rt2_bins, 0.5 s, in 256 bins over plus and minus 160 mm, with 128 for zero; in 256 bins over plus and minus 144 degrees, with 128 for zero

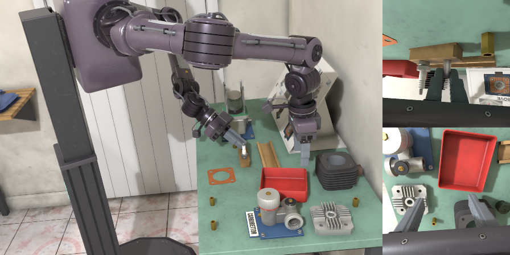R 425 -458 149, 0 0 -100, 41 91 0, 68. L 403 -171 48, 48 -66 -57, 81 59 0, 10. Base. Camera -161 -1216 755, 31 83 -47, 91 -41 -11

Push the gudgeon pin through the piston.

0 128 128 128 128 128 128 98 119 133 156 125 134 133 255 128 128 128
